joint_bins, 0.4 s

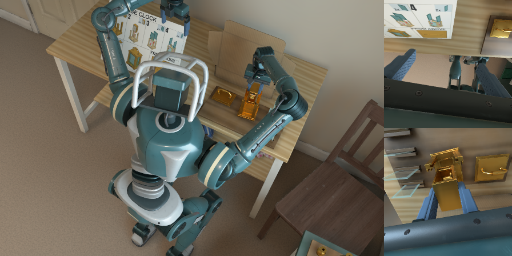R joints 130 18 -126 85 -49 76 32, 488 -91 171, 0 1 -100, -31 95 0, 36. L joints -20 140 40 85 136 -101 27, 416 298 347, 0 0 -100, 0 -100 0, 110. Torso joints 262. Base. Camera -536 -485 1401, 46 32 -83, 62 -79 4

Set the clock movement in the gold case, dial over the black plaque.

113 126 122 137 115 110 137 60 128 128 128 128 128 128 128 255 128 128 128 128
